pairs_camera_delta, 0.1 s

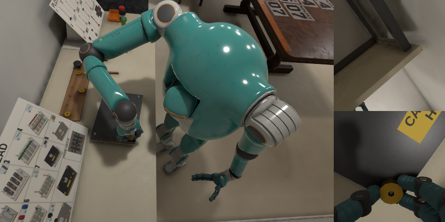R -161 115 746, -12 49 87, 86 -38 33, 17, tips 0 -17 145, 12 17 146, -12 17 146. L 186 401 879, -90 20 -40, 44 36 -82, 126, tips 0 75 145, 12 -74 147, -12 -74 147. Base. Camera 1544, 12 -49 -86

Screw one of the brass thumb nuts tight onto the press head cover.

R: position x=+0 y=-2 z=+1 rotation rx=-3.3 ry=+13.7 rz=+24.2 grip=-15 thumb thumb_x=+0 thumb_y=+9 thumb_z=-3 index index_x=+0 index_y=-5 index_z=-1 middle middle_x=+0 middle_y=-5 middle_z=-1 | L: position x=+0 y=+0 z=+0
